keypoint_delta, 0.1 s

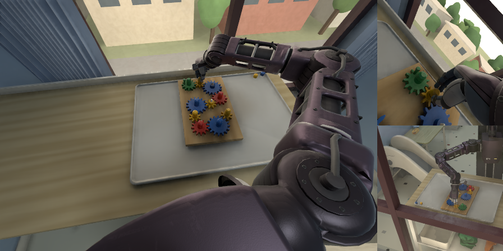R 50 420 499, 0 100 0, -34 0 94, 15, tips 12 24 105, 20 52 106, 6 52 106, -8 34 55, -18 33 50. Base. Camera 496, 0 86 52, 100 0 0

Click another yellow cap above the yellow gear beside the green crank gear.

R501496500496500509502500491t501506498i500498499m500497499r500500498l500500498 B500500500
